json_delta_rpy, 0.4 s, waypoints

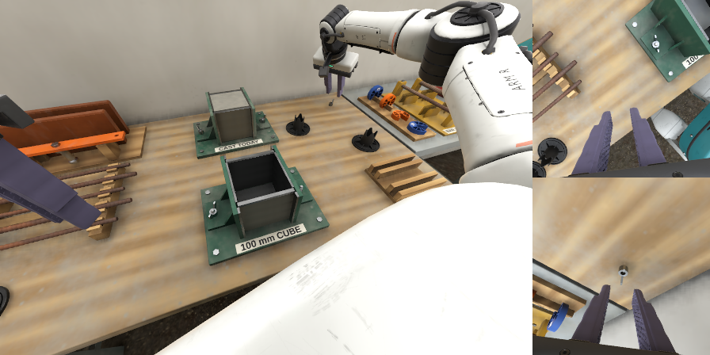R 617 -623 858, 19 -51 -84, 93 36 0, 34. L 347 112 984, 0 0 -100, -67 -74 0, 28. Base. Head -30 50. Camera 137 -39 1176, 56 -32 -77, -50 -87 0

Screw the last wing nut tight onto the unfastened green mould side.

{"right": {"position": {"x": -0.8, "y": -1.4, "z": -25.0}, "grip": 0.21}, "left": {"position": {"x": 0.0, "y": -0.1, "z": 0.1}}}
